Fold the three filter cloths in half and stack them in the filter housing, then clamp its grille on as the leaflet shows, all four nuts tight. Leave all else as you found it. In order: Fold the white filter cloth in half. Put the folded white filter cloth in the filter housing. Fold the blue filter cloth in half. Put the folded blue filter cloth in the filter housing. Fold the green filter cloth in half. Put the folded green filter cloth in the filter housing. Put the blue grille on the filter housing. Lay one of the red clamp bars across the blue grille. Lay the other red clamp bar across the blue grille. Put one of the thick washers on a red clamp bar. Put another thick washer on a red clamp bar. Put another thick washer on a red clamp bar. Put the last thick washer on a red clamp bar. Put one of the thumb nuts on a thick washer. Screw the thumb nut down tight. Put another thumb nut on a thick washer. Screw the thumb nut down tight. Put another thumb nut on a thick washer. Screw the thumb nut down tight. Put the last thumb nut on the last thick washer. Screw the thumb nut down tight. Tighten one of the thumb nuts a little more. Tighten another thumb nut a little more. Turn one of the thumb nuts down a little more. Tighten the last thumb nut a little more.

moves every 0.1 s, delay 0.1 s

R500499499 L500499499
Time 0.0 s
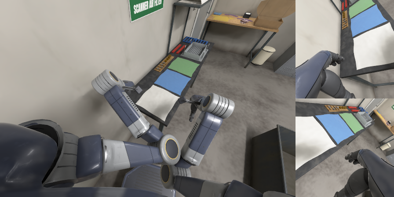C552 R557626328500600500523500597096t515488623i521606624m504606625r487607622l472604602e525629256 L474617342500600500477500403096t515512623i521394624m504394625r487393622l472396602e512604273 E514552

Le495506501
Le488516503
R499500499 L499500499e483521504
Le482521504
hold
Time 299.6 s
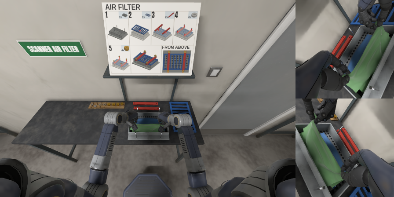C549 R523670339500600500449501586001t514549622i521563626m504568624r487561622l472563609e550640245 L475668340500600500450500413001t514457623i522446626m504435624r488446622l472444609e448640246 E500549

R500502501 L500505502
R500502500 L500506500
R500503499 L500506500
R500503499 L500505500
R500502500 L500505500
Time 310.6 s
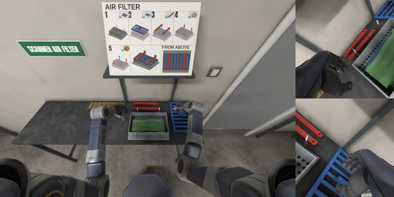C549 R559674368499600503492497600044t515517624i521576625m504576625r487577622l472579609e544636267 L455661349502600507466507406026t515473624i521433625m504432625r488432622l473430609e448639251 E500549

R510513505499502500500 L493497497
R511513505500502500500 L493497498
R511513506500503500500 L493497498
R511512506499503500500 L493497498
R509512504499503500500 L494497498
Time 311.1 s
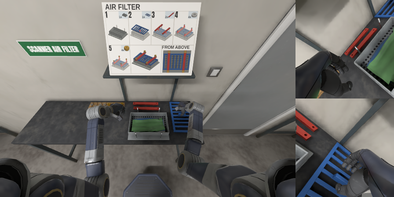C549 R565682372499600501496499600044t515517624i521576625m504576625r487577622l472579609e544634272 L451660349503600506466507406026t515473624i521433625m504432625r488432622l473430609e448639251 E500549

R506507502
L499499499
hold
hold
hold
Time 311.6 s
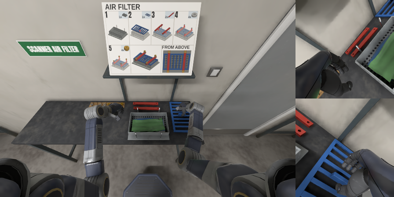C549 R567685374499600500499500600044t515517624i521576625m504576625r487577622l472579609e545633274 L450659348503600506466507406026t515473624i521433625m504432625r488432622l473430609e448639251 E500549

R503505500500500499500t500505500i500496500m500496500r500495500l500495500 L500499499
R506510501t500504500i500498500m500499500
R508512501500501500500t500509499i500496500m500498500
R508512501500501500500t500501500i500499500
R504511500t500505499i500496499m500498499
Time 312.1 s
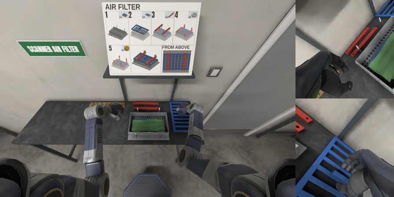C549 R570689374500600500500500600036t515522624i521573625m504574625r487572622l472574609e546633275 L450659348503600506466507406026t515473624i521433625m504432625r488432622l473430609e448639251 E500549

R501510499t500498500i500499500m500498500
R500509498t500503500i500498500m500499500
R500508498t501507499i500496500m500499500
R500505499t500498500i500501500m500499500
Rt500495501
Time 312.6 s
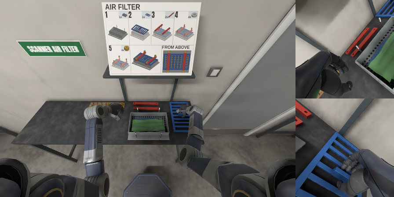C549 R571695374500600500500500600027t516528623i521568625m504572625r487572622l472574609e547632276 L450659348503600506466507406026t515473624i521433625m504432625r488432622l473430609e448639251 E500549

hold
hold
Rt500504500i500497500m499497500r500495500l500495500
Rt500506500i500496500m499496500r500494500
Ri500496500m500496500r500494500l500495500
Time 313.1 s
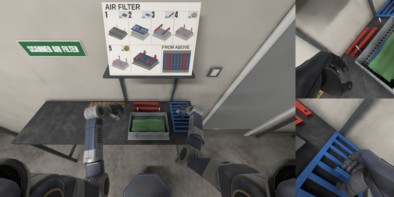C549 R571695374500600500500500600028t515526624i521568625m504569625r487568622l472570609e547632276 L450659348503600506466507406026t515473624i521433625m504432625r488432622l473430609e448639251 E500549

Rt500505500i500496500m500496500r500494500l500495500
Rt500504500i500496500m500496500r500494500l500495500
Rt500504500i500496500m500496500r500494500l500495500
Rt500504500i500496500m500496500r500494500l500495500
Rt499504500i500496500m500496500r500494500l500495500
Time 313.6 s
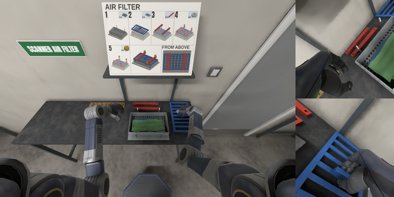C549 R571695374500600500500500600015t516532625i521562625m504562625r487559622l472562609e547632276 L450659348503600506466507406026t515473624i521433625m504432625r488432622l473430609e448639251 E500549

Rt499500500i500496500m500496500r500494499l501495500
Ri500496500m500496500l501495500
Ri500496500m500496500r501499499l500495500
Ri500495500m500496500l500495500
Ri500495500m500496500
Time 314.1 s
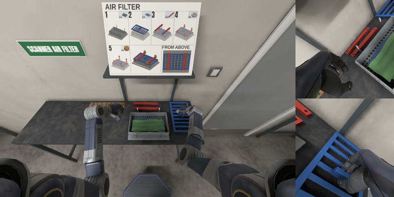C549 R571695374500600500500500600010t515531625i521556626m504556625r488556622l472554609e547632276 L450659348503600506466507406026t515473624i521433625m504432625r488432622l473430609e448639251 E500549

Rt500503500i500499500m501500500
Rt501515495i500494497m500498498r500498499
Rt503528490i499488495m500495497r500497499
Rt504534484i499482492m500491496r500496498
hold
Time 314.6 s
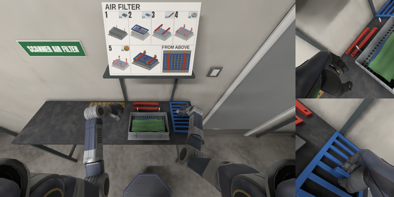C549 R571695374500600500500500600006t515534624i523555626m504556625r487556621l472553609e547632276 L450659348503600506466507406026t515473624i521433625m504432625r488432622l473430609e448639251 E500549

Rt504533485i496481492m501490496r501495498l500499500
Rm501491496
Rt502534484i491482491m501492496r501496499
hold
hold
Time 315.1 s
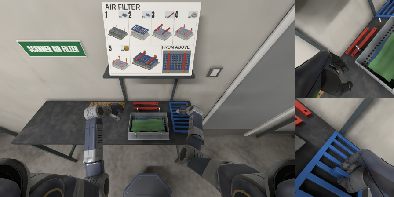C549 R571695374500600500500500600006t515534624i519555625m504555625r488555622l472552609e547632276 L450659348503600506466507406026t515473624i521433625m504432625r488432622l473430609e448639251 E500549

R500496498
R500493497i502483492r500495498
R500491497
R500490497i503480491
R500489497
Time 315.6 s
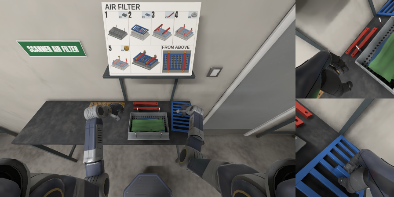C549 R571693373500600500500500600005t515535624i516556625m504555625r488553621l472552609e546633275 L450659348502600506466507406026t515473624i521433625m504432625r488432622l473430609e448639251 E500549

R500489497t502532486
R500484495
R499477492
R498474490t499534484
R498474490
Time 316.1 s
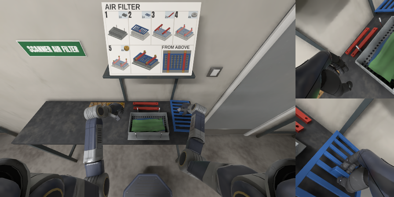C549 R570685371500600500500500600006t518533625i525554625m505555625r487554621l472552609e546634272 L450659348502600506466507406026t515473624i521433625m504432625r488432622l473430609e448639251 E500549

R499475491
R499475492
R498475492
R498475491
R499474491
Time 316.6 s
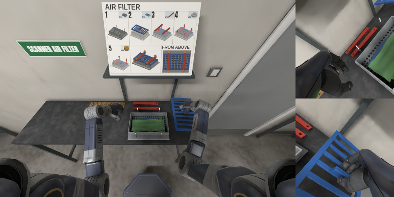C549 R570670366500600500500500600006t518533625i525554625m505555625r487554621l472552609e545635269 L450659348503600506466507406026t515473624i521433625m504432625r488432622l473430609e448639251 E500549

R499476491
R499485494500499500500
hold
Rt498534484i494480490r501495498
hold
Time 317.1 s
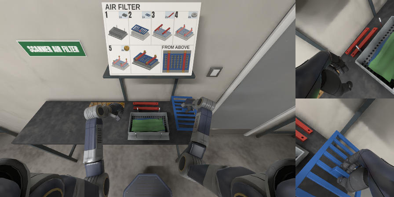C549 R569664364500600500499500600006t518533625i525554625m505555625r487554621l472552609e545635269 L450659348503600506466507406026t515473624i521433625m504432625r488432622l473430609e448639251 E500549

R499498499
R493498497500495500500
R487498495500490500500i498480491
R485498495500488500500
R484498495501488500500
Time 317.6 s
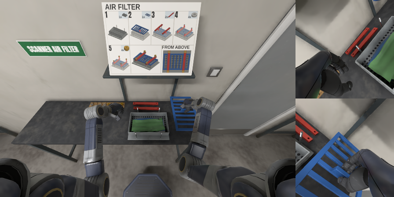C549 R566664363501600500490500599006t516534624i522555626m504555625r488553621l472552609e545635269 L450659348502600506466507406026t515473624i521433625m504432625r488432622l473430609e448639251 E500549

R484498495501488501500
R484499495500488501500e497499501
R485499495500488500500
R484498495500488500500
R484498494500488500500
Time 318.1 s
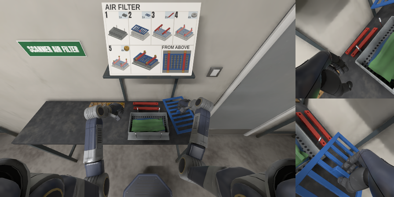C549 R557663361500600501467499594006t516534624i522555626m504555625r488554621l472552609e545636268 L450659348503600506466507406026t515473624i521433625m504432625r488432622l473430609e448639251 E500549

R484498495500488500500
R484499495499488500500t498533484i498480490
R484499495500488501500
R485498495500488501500
R485498495500488500500
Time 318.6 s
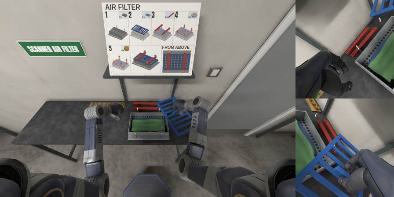C549 R548663358500600500445500583005t515534624i517556625m504555625r488553621l472552609e545636268 L450659348503600506466507406026t515473624i521433625m504432625r488432622l473430609e448639251 E500549

R484498495500488500500
R484499494500488500500
R482499495500488501500
R481499496500488501500
R480499496500488500500
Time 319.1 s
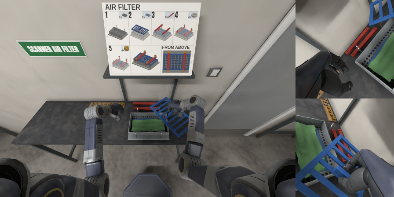C549 R538663356499600500427499569005t515535624i517556625m504555625r488553621l472552609e545635269 L450659348503600506466507406026t515473624i521433625m504432625r488432622l473430609e448639251 E500549

R480499496500489500500
R480499496500488500500
R480498496500488500500
R480498496500488500500
R481499496500488500500
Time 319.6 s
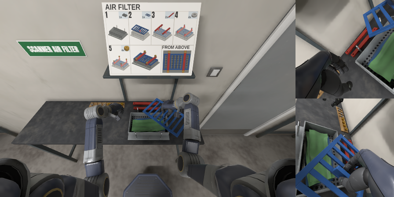C549 R527663354500600500414500550005t515535624i517556625m504555625r488553621l472552609e544634272 L450659348503600506466507406026t515473624i521433625m504432625r488432622l473430609e448639251 E500549

R481499496500488500500t499532485r501497499
R480499496500488501500
R480499496500488501500
R480499496500488500500
R480499496500488500500
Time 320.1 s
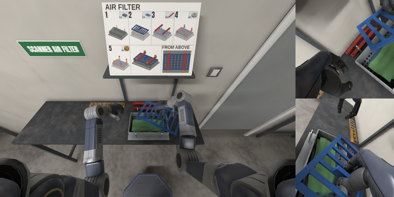C549 R518663353499600500405499532005t514535624i517556625m504555625r488553621l472552609e543633274 L450659348503600506466507406026t515473624i521433625m504432625r488432622l473430609e448639251 E500549

R481499496500488500500
R481499496501488500500
R481499497501489500500
R483500497500492500500
R486502497500494500500
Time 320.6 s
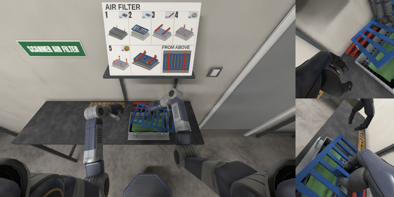C549 R507664352500600500401500510005t514535624i517556625m504555625r488553621l472552609e541631278 L450659348503600506466507406026t515473624i521433625m504432625r488432622l473430609e448639251 E500549

R488504498500495501500
R488504499500496501500
R488503498500496500500i502478490r500497499
R489502498500496500500
R493501498
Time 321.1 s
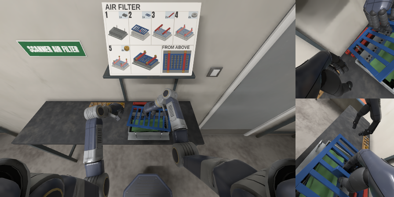C549 R500666351500600499400500501005t514534624i521555626m504555625r488555622l472552609e538629281 L450659348503600506466507406026t515473624i521433625m504432625r488432622l473430609e448639251 E500549

R498500499501499500500i499481491r500495498
hold
hold
R501498499i503478490r501495498
hold
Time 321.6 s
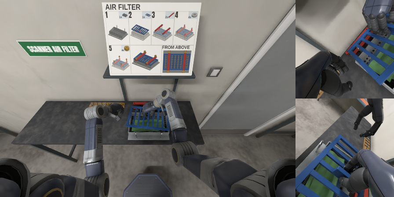C549 R499667351500600500400500500006t513534624i516556625m504555625r487554622l472552609e538629281 L450659348503600506466507406026t515473624i521433625m504432625r488432622l473430609e448639251 E500549

hold
Ri498481491
R500501498500499501500t502533485i498483492
R501504498501498502500
R501507498502497502500t504534485i492488495
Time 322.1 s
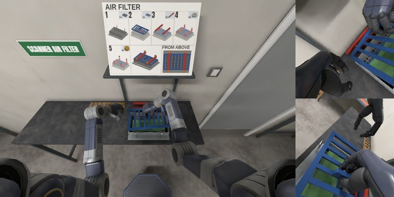C549 R499668351498600501400498498005t511533624i528551624m505555625r488557623l472552609e539629281 L450659348503600506466507406026t515473624i521433625m504432625r488432622l473430609e448639251 E500549

R501507498502496503500
R501507498502497502500t506534485i494487494r501491496
R500508498501499501500t506532486i498480491r501493497
R500509498e497500500
R500509499
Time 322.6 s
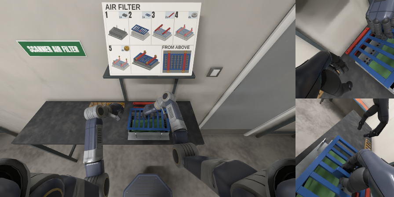C549 R499672350495600503400495494006t512534624i519556626m504555625r488554622l472552609e539630280 L450659348503600506466507406026t515473624i521433625m504432625r488432622l473430609e448639251 E500549

R500509499t506532485i501478489r500496498
R501508499
R501508499
R500509498i498481491
R500506498
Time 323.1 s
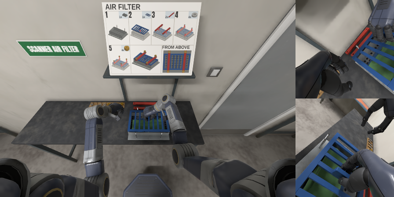C549 R499678351495600503400495494006t514533624i522554625m505554625r488554621l472552609e539630279 L450659348503600506466507406026t515473624i521433625m504432625r488432622l473430609e448639251 E500549

R500502499
Ri501479490
hold
hold
R501499499500499500500i498480491m500493497
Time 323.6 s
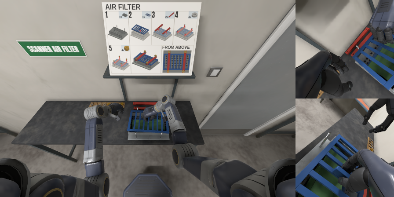C549 R499679351495600503400496494006t515534624i523555625m505555625r488553621l472552609e539630279 L450659348503600506466507406026t515473624i521433625m504432625r488432622l473430609e448639251 E500549

R501499499499498500500
R501499499499498500500
R500499499499498500500i501478489r500498499
R500499499499498500500
R501498499500498500500
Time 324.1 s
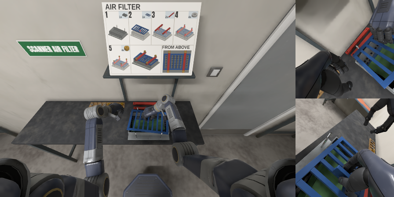C549 R499679350495600501401495491006t515534624i520556626m504555625r488552621l472552609e539629281 L450659348503600506466507406026t515473624i521433625m504432625r488432622l473430609e448639251 E500549

R501499499500498500500
R501499499499498500500i498479490r501496499
R500499499499497500500
hold
R501499499499498500500i496481491m500492496r501495498
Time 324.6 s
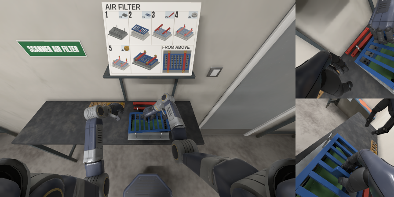C549 R499679350495600499401495486006t515534624i523555625m504555625r488554622l472552609e539627283 L450659348503600506466507406026t515473624i521433625m504432625r488432622l473430609e448639251 E500549

R501499499499498500500
R500499499499498500500
R500499498499498500500i492484492m501494497
R501499498499497500500
Ri491483492
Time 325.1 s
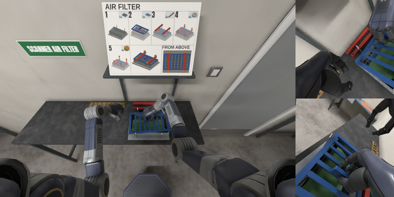C549 R499680351496600497402495483006t518533624i528554625m504554625r488553621l472552609e538626285 L450659348503600506466507406026t515473624i521433625m504432625r488432622l473430609e448639251 E500549

R500498498500498500500
Ri492481491
R500499499
hold
Ri494479490
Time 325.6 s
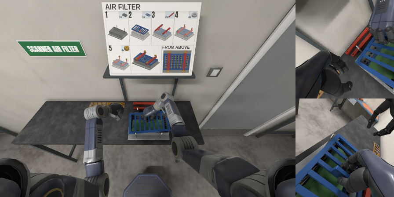C549 R499680351496600497402495481006t517534624i525555625m504554625r488553621l472552609e538626286 L450659348503600506466507406026t515473624i521433625m504432625r488432622l473430609e448639251 E500549

hold
hold
R501499499500501500500
R500500499
R500500499500501500500
R500500499500501500500
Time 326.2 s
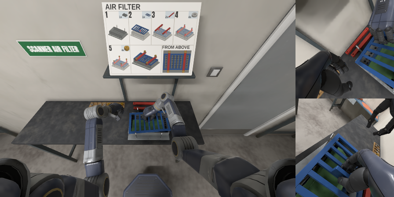C549 R499680351496600497402495482006t516534624i524555626m504554625r488553621l472552609e538626286 L450659348503600506466507406026t515473624i521433625m504432625r488432622l473430609e448639251 E500549

R500500499500502500500
R500501499
R501500499500501500500
R501500500500502500500
hold
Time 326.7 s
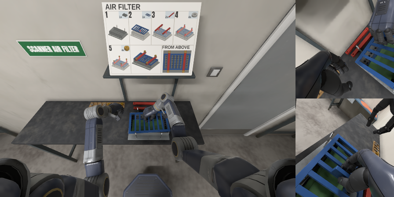C549 R499681351496600497401495484006t516534624i524555626m504554625r488553621l472552609e538626286 L450659348503600506466507406026t515473624i521433625m504432625r488432622l473430609e448639251 E500549

R500500499500501500500
hold
hold
R500500499
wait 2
R500500499500501500500t501533486i496478489m501493497r500495498
R500500499500502500500
R500500499500503500500
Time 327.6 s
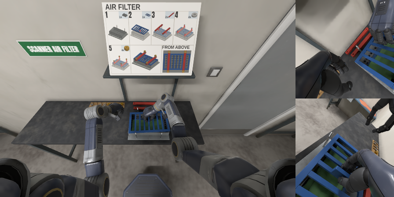C549 R499681351496600497401495487006t515533624i522555625m504554625r488553622l472552609e538626285 L450659348503600506466507406026t515473624i521433625m504432625r488432622l473430609e448639251 E500549

R500500500500503500500t503533485i498479490r501494497
R500500500500503500500
hold
R501500499500502500500
R501500499500503500500
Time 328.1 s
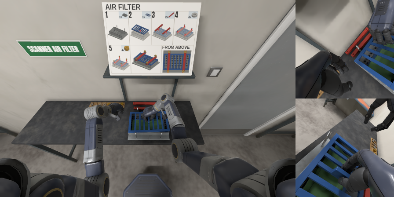C549 R499681352496600497401495491006t514533624i522554625m505555625r487554622l472552609e538627284 L450659348503600506466507406026t515473624i521433625m504432625r488432622l473430609e448639251 E500549

hold
hold
hold
R500500499500501500500
R500500499500502500500
R501500499500503500500t505533485m500492496
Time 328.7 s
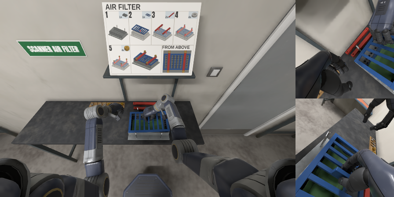C549 R499681352496600497400496495006t514533624i522554625m505555625r487554622l472552609e538628283 L450659348503600506466507406026t515473624i521433625m504432625r488432622l473430609e448639251 E500549

R501500499500503500500
R500500498500503500500
hold
hold
hold
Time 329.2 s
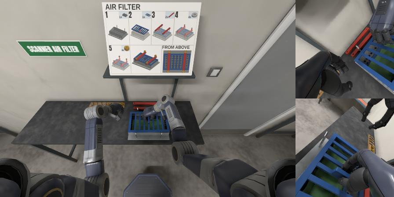C549 R499681351496600498400496498006t514533624i522554625m505555625r487555622l472552609e538628282 L450659348503600506466507406026t515473624i521433625m504432625r488432622l473430609e448639251 E500549

hold
R501500499500502500500
R501500498500503500500
R501500498500503501500
R500500499500503501500t507533485r502492496
R500498499
R500498498500502500500
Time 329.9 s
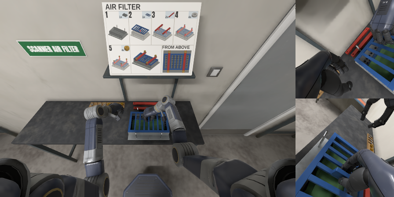C549 R499681351495600498400495502006t514533624i522554625m505555625r488555622l472552609e539629280 L450659348503600506466507406026t515473624i521433625m504432625r488432622l473430609e448639251 E500549

R500498498r501493497
hold
hold
hold
hold
R500500499
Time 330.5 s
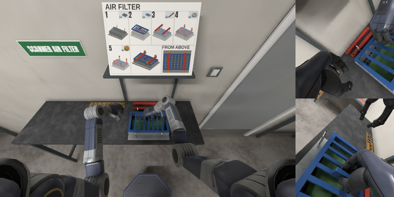C549 R499681351495600498400495503006t514533625i522554625m505555625r489555622l472552609e539629280 L450659348503600506466507406026t515473624i521433625m504432625r488432622l473430609e448639251 E500549

R500502499
hold
R501501498
R501501498t508533485
R501502498
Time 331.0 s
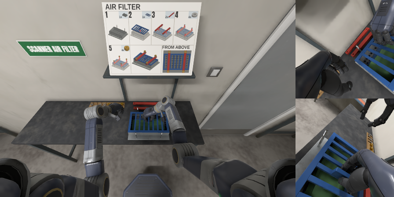C549 R499682351495600498400495503006t514533625i522554625m505555625r489555622l472552609e539629280 L450659348503600506466507406026t515473624i521433625m504432625r488432622l473430609e448639251 E500549

R500502499
hold
hold
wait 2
R500499499500500500500
hold
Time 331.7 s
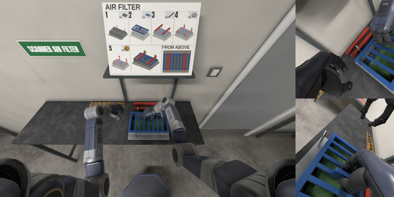C549 R499682351495600498400495503006t515533625i522554625m505555625r489555622l472552609e539629280 L450659349503600506466507406026t515473624i521433625m504432625r488432622l473430609e448639252 E500549

hold
hold
R500499498500500500500t509534485
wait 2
R501499499
Rt506524491i498486493m500494497r500495498
R501501499500501500500t502507498i499496498m500498499r500499499
R501501498500502500500t500499500i500501500m500501500r500501500l500501500
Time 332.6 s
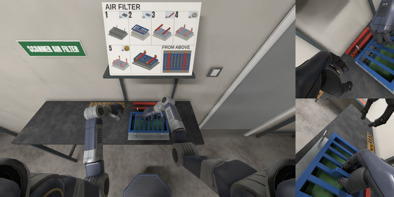C549 R499682351496600498400496502006t515533625i523554625m505555625r489555622l472552609e539629280 L450659348503600506466507406026t515473624i521433625m504432625r488432622l473430609e448639251 E500549

R501501498t500498500i500502500m500502500r500502500l500503500
Rt500497500i500503500m500503500r500503500l500504500
Rt501496500i500505500m500505500r501504500l500506500
Rt501490500i499514500m500513500r500512500l499516500
Rt500490500i499515500m500513500l499515501
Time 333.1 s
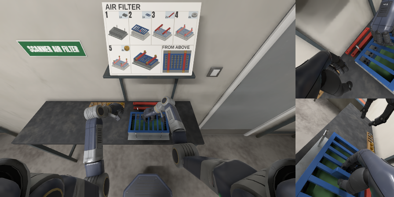C549 R499683351496600498400496504017t515528625i523559625m505560625r489560622l472558609e539630280 L450659348503600506466507406026t515473624i521433625m504432625r488432622l473430609e448639251 E500549

Rt500494500m500511500r499509500
Rr499506500l501508500
Ri499504500m499503500
Rt500497500i499504501m499502501l501504499
Ri499505501
